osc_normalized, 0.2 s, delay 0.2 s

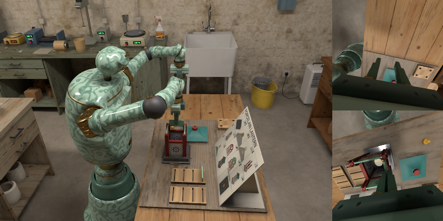R 417 20 1026, 0 0 -100, -7 100 0, 3. L 393 387 1065, -1 1 -100, 100 6 -1, 39. Base. Camera 581 -1159 1839, -15 83 -53, 99 15 -4

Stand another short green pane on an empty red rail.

[0.001, 0.002, -0.049, 0.000, 0.000, 0.000, 1.00, 0.000, 0.000, 0.000, 0.000, 0.000, 0.000, 0.29, 0.000, 0.000, 0.000]
